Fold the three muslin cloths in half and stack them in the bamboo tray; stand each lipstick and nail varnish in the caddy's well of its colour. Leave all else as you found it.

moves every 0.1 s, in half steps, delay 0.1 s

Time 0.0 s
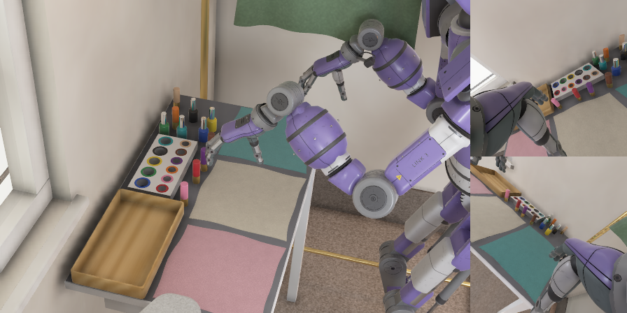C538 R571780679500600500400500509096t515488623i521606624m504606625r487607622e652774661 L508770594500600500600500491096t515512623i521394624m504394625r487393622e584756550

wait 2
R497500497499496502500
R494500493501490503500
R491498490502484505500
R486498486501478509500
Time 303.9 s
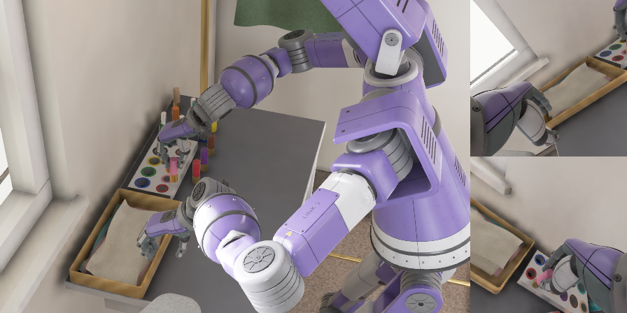C538 R470786607501600500404501526012t516532625i524561625m506558626r490543556e547730654 L470783529500600501597501474042t515482624i521425625m504425625r488424622e518717452

R483508523
R486512520
R490514515501500503500
R494512511
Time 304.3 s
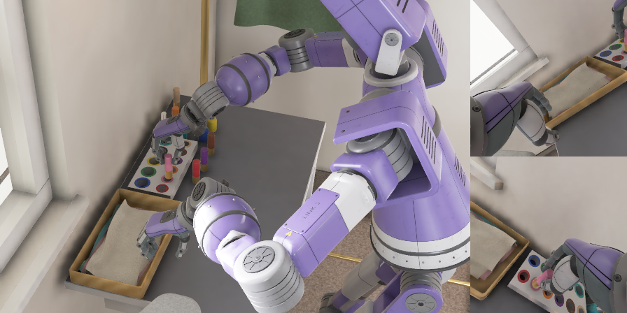C538 R466788613501600500404501526012t515532625i524561625m506558626r490543556e547730655 L470783529500600501597501474042t515482624i521425625m504425625r488424622e518717452

R496508505m500493497
Rt500511497
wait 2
R500502500
R500504500
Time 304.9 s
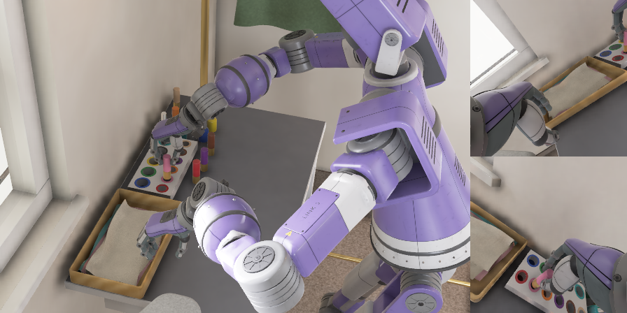C538 R465789614500600500404500526012t515532625i524561625m506558626r490543556e548730655 L470783529500600501597501474042t515482624i521425625m504425625r488424622e518717452

R500506500
R500506500
R500506500
R500506500e497494501
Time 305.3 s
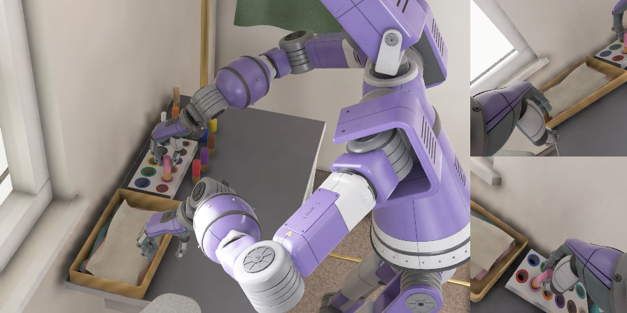C538 R465790614500600500404500526012t515532625i524561625m506558626r490543556e548731654 L470783529500600501597501474042t515482624i521425625m504425625r488424622e518717452

R500506500e497494501
R499504502e499498502
R500508500
R500510500
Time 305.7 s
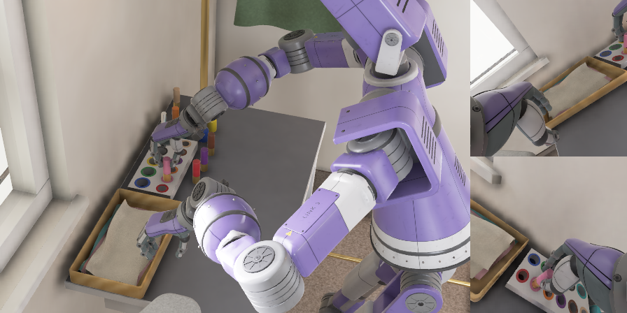C538 R465791614500600500404500526012t515532625i524561625m506558626r490543556e547730654 L470783529500600501597501474042t515482624i521425625m504425625r488424622e518717452

R500510500
R500512500
R500512500
R500510500
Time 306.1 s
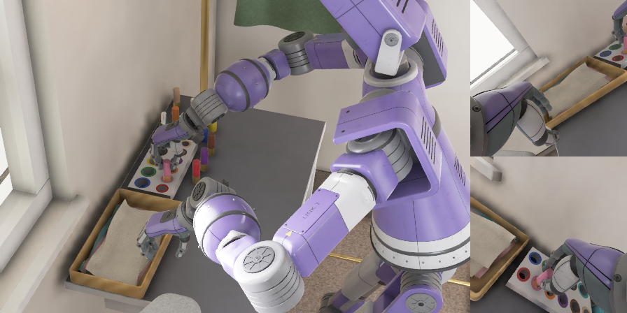C538 R465793614500600500404500526012t515532625i524561625m506558626r490543556e547731654 L470783529500600501597501474042t515482624i521425625m504425625r488424622e518717452

R500510500
R500508500
R500508500
hold
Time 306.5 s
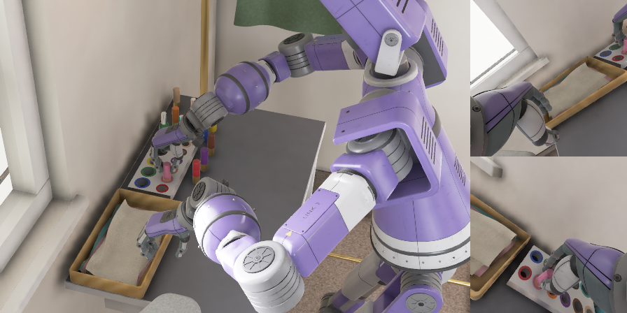C538 R465796614500600500404500526012t515532625i524561625m506558626r490543556e548732653 L470783529500600501597501474042t515482624i521425625m504425625r488424622e518717452

R501504498
hold
R500504500
hold
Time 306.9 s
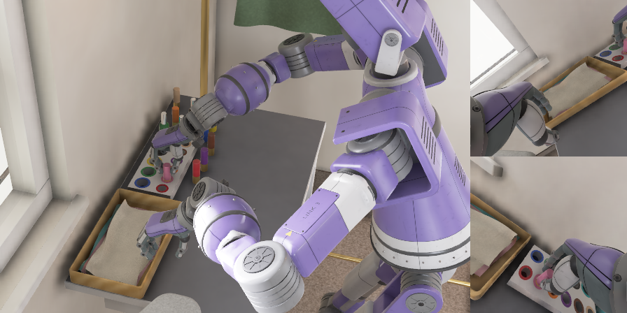C538 R465796614500600500404500526012t515532625i524561625m506558626r490543556e548733653 L470783529500600501597501474042t515482624i521425625m504425625r488424622e518717452

R500500500
hold
hold
hold
hold
